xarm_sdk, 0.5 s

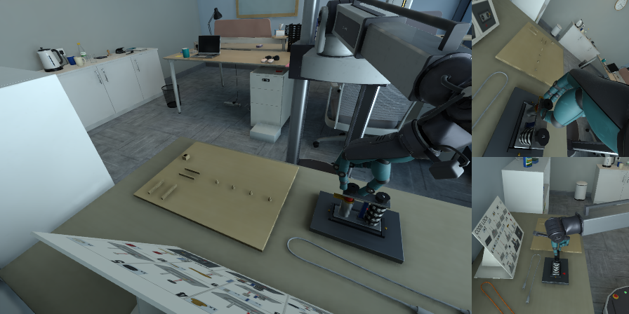R 723 138 115, -3 -2 -100, -25 -97 3, 20, tips 14 27 122, 23 61 122, 6 63 122, -8 29 65, -17 31 57. Base. Camera 1119 88 443, -70 -40 -59, -46 89 -6
arm.set_servo_cartesian([723.1, 138.2, 114.8, 178.3, 1.3, -14.7])
arm.set_gripper_position(183)
arm.move_thumb(14.1, 27.1, 122.0)
arm.move_index(23.4, 61.1, 122.1)
arm.move_middle(6.1, 63.3, 122.2)
arm.move_ring(-7.7, 28.6, 65.1)
arm.move_little(-17.3, 31.4, 57.0)
base.move(0.0, 0.0, 0.0)

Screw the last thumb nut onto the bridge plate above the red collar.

arm.set_servo_cartesian([722.3, 139.5, 115.4, 177.7, 1.8, 43.1])
arm.set_gripper_position(233)
arm.move_thumb(14.3, 25.6, 121.1)
arm.move_index(23.5, 65.5, 122.1)
arm.move_middle(6.1, 67.5, 122.2)
arm.move_ring(-7.6, 28.6, 67.7)
arm.move_little(-17.2, 31.4, 59.0)
base.move(0.1, 0.0, 0.0)
